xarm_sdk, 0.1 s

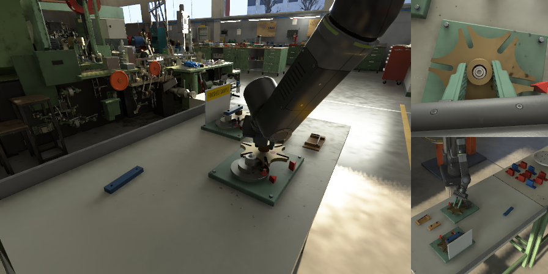R 606 -113 71, 39 -46 -80, -76 -65 0, 33. Base. Camera 171 309 376, 81 -40 -43, -45 -89 -1
arm.set_servo_cartesian([606.4, -112.6, 71.2, 179.9, -37.1, -49.6])
arm.set_gripper_position(253)
base.move(0.0, 0.0, 0.0)

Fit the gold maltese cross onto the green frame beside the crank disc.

arm.set_servo_cartesian([605.5, -112.2, 67.4, 179.9, -37.4, -49.7])
arm.set_gripper_position(0)
base.move(0.1, -0.1, 0.0)
